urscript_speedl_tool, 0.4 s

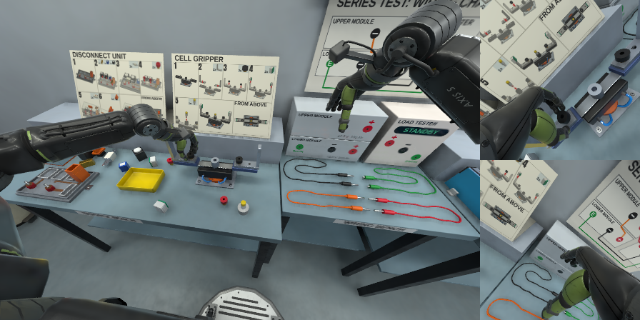R 275 231 415, 0 100 0, 15 0 99, 96, tips 15 -12 123, 21 106 124, 4 106 125, -13 107 122, -28 104 102. L -195 412 457, -1 100 -2, -37 -2 -93, 31, tips 15 -24 124, 24 -70 126, 6 -70 125, -10 -41 61, -22 -40 55. Base. Camera 533, 0 70 72, 100 0 0

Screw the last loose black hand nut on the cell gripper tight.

speedl(in_tool([0.000, 0.000, 0.000, 0.00, 0.00, 0.00]), a=5) # right
rq_move(0) # right
set_thumb([0.000, 0.000, 0.000]) # right
set_index([0.000, 0.000, 0.000]) # right
set_middle([0.000, 0.000, 0.000]) # right
set_ring([0.000, 0.000, 0.000]) # right
set_little([0.000, 0.000, 0.000]) # right
speedl(in_tool([0.001, 0.000, 0.000, -0.01, 0.02, -1.85]), a=5) # left
rq_move(174) # left
set_thumb([0.000, 0.000, 0.000]) # left
set_index([0.000, 0.000, 0.000]) # left
set_middle([0.000, 0.000, 0.000]) # left
set_ring([0.000, 0.001, 0.006]) # left
set_little([-0.002, -0.001, 0.003]) # left
set_base([0.000, 0.000, 0.000])
